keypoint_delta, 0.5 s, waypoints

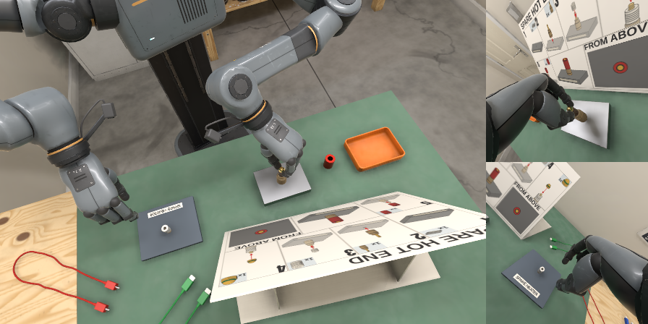R -297 505 174, 1 100 -5, 43 -5 -90, 20, tips 17 21 124, 26 71 125, 6 44 75, -13 40 67. L 25 565 272, 5 100 -3, -83 6 55, 0, tips 16 -34 123, 24 -57 125, 6 -45 63, -14 -43 57. Base. Camera 653, -10 88 46, 99 11 0

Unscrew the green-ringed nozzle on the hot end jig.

R500499500498500504502499496t500500500i500500500m500500500r500500500 L503502500498500508498500492t500504500i500496501m500500500r500500500 B500500500
